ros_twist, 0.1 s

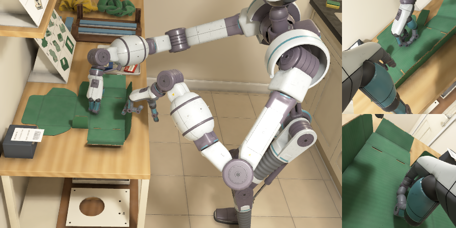R 828 -8 0, 1 2 -100, 18 98 2, 0, tips 24 50 132, 29 63 133, 9 56 79. L 634 134 103, -1 0 -100, -96 27 1, 85, tips 22 13 152, 22 -130 153, 8 -54 93. Base. Camera 722 1582 1246, -12 -78 -61, -99 7 11

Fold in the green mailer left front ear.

right_twist: {linear: {x: 0.000, y: 0.000, z: 0.000}, angular: {x: 0.00, y: 0.00, z: 0.00}}
right_gripper: {position: 0.000}
right_thumb: {thumb_x: 0.000, thumb_y: 0.000, thumb_z: 0.000}
right_index: {index_x: 0.000, index_y: 0.000, index_z: 0.000}
right_middle: {middle_x: 0.000, middle_y: 0.000, middle_z: 0.000}
left_twist: {linear: {x: -0.012, y: 0.008, z: 0.000}, angular: {x: 0.00, y: 0.00, z: 0.00}}
left_gripper: {position: 0.081}
left_thumb: {thumb_x: -0.010, thumb_y: -0.057, thumb_z: 0.008}
left_index: {index_x: -0.002, index_y: 0.021, index_z: 0.001}
left_middle: {middle_x: 0.000, middle_y: 0.000, middle_z: 0.000}
cmd_vel: {linear: {x: 0.000, y: 0.000}, angular: {z: 0.00}}
